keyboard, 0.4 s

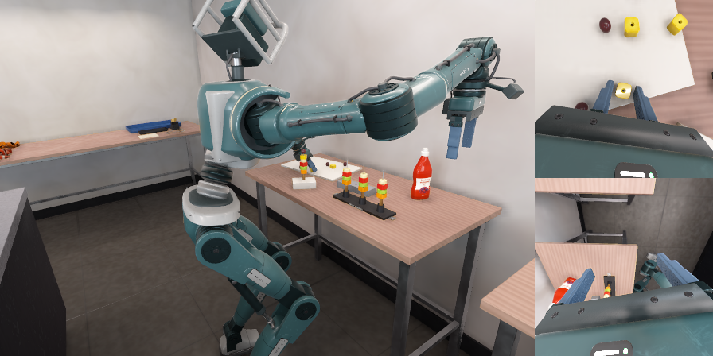R 445 211 723, 0 100 0, -69 0 -72, 110. L 194 489 1456, 49 86 11, 23 0 -97, 36. Base. Camera 518, -2 34 94, 100 6 0

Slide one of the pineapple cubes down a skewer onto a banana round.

L> x5
